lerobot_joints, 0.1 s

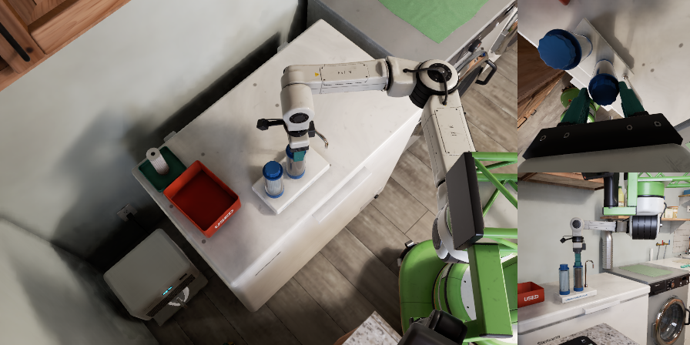R joints 92 88 -87 99 -92 93 -3, 677 -302 1052, 0 0 -100, 18 -98 0, 53. Torso joints 471. Base. Camera 681 264 2204, 8 -39 -92, -100 -5 -7
{"j1.pos": 91.8, "j2.pos": 87.6, "j3.pos": -87.0, "j4.pos": 99.4, "j5.pos": -91.8, "j6.pos": 93.5, "j7.pos": -3.1, "grip.pos": 57, "t1.pos": 470.6, "forward.pos": 0.0, "left.pos": 0.0, "turn_left.pos": 0.0}

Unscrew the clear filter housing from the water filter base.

{"j1.pos": 91.7, "j2.pos": 86.7, "j3.pos": -86.2, "j4.pos": 99.7, "j5.pos": -92.9, "j6.pos": 94.5, "j7.pos": 25.6, "grip.pos": 57, "t1.pos": 470.6, "forward.pos": 0.0, "left.pos": -0.1, "turn_left.pos": 0.0}
